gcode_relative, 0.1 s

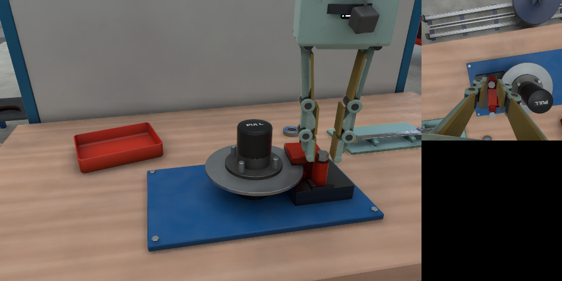R 609 -560 113, 0 0 -100, 28 96 0, 28. Camera 144 -305 372, 89 -14 -44, -16 -99 -3

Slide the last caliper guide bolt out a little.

G91 G1 X0.0 Y0.0 Z0.0 A0.0 B0.0 C-8.9 S28.2
